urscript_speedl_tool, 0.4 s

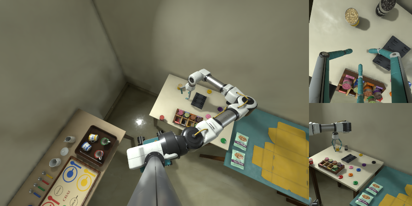R 303 1041 489, 0 100 -1, 90 0 -44, 62, tips 0 -37 200, 32 19 199, -32 18 200. Base. Camera 1142, -1 93 36, 100 1 0

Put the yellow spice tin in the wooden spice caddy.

speedl(in_tool([0.164, -0.151, 0.019, 0.00, 0.00, 0.00]), a=5)
rq_move(165)
set_thumb([0.000, 0.000, 0.000])
set_index([0.000, 0.000, 0.000])
set_middle([0.000, 0.000, 0.000])
set_base([0.000, 0.000, 0.000])
